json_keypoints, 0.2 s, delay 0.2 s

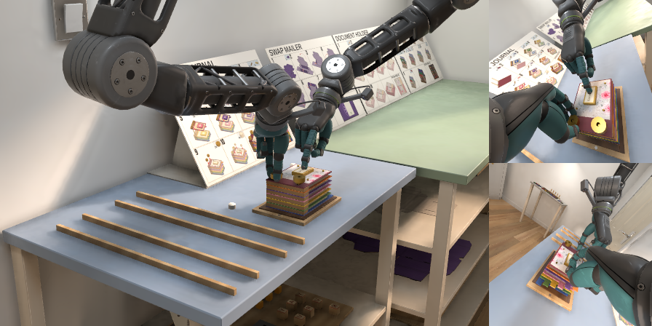R 182 -133 77, -5 15 -99, -26 95 16, 0, tips 33 78 95, 29 110 121, 5 40 64, -10 38 59. L 157 3 88, 0 0 -100, -81 58 0, 15, tips 16 -32 123, 25 -64 125, 5 -59 125, -10 -43 56. Base. Camera -704 787 496, 74 -60 -32, -63 -78 0
{"right": {"points": [188.0, -150.8, 195.8, 184.6, -142.3, 75.7, 179.5, -123.2, 78.9], "thumb": [32.6, 77.9, 94.8], "index": [29.0, 109.9, 120.9], "middle": [5.4, 40.0, 64.3], "ring": [-10.1, 38.0, 58.8]}, "left": {"points": [157.5, 2.7, 208.0, 143.2, 13.0, 88.0, 171.4, -7.2, 88.0], "thumb": [16.4, -31.9, 123.4], "index": [24.6, -63.9, 125.2], "middle": [5.5, -59.2, 124.6], "ring": [-9.9, -42.9, 55.8]}, "base": [0.0, 0.0, 0.000]}

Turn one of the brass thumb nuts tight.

{"right": {"points": [186.8, -150.8, 192.2, 184.3, -144.5, 72.0, 179.2, -125.4, 74.8], "thumb": [32.9, 78.0, 95.1], "index": [27.1, 102.9, 123.9], "ring": [-10.0, 37.3, 59.2]}, "left": {"points": [156.3, 0.9, 208.8, 148.9, 7.8, 88.8, 163.1, -6.4, 88.8], "thumb": [11.4, -54.9, 114.4], "index": [21.6, -49.0, 120.2], "middle": [5.5, -51.2, 120.6], "ring": [-9.8, -43.1, 55.6]}, "base": [0.0, -0.1, 0.000]}
